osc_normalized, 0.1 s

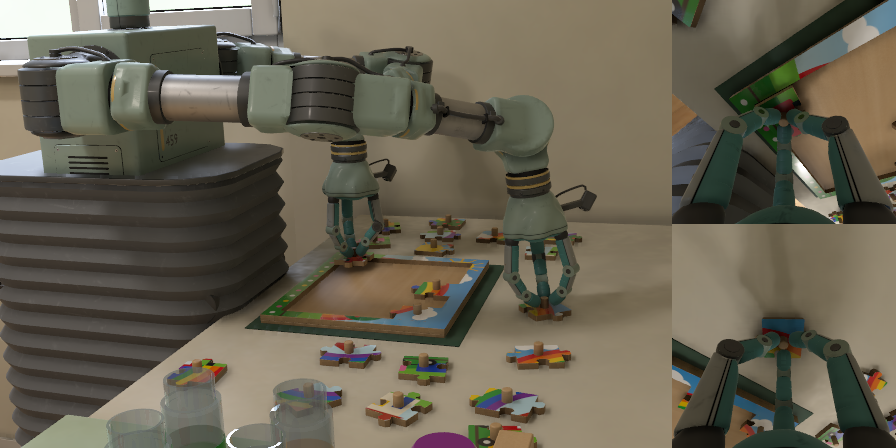R 659 -3 26, 13 4 -99, 17 -98 -2, 14, tips 0 -14 147, 13 8 146, -14 8 146. L 327 139 38, 0 -1 -100, 100 0 0, 8, tips 0 12 146, 11 -6 146, -9 -5 146. Base. Camera 805 -1208 439, -34 91 -24, 94 34 -5

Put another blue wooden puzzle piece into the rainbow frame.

[0.000, 0.000, 0.000, 0.000, 0.000, 0.000, 0.92, 0.000, 0.009, 0.000, -0.008, -0.004, 0.000, 0.007, -0.004, 0.000, 0.000, -0.001, -0.012, 0.000, 0.000, 0.000, 1.00, 0.000, 0.007, 0.002, 0.007, -0.006, 0.001, -0.008, -0.011, 0.001, 0.000, 0.000, 0.000]
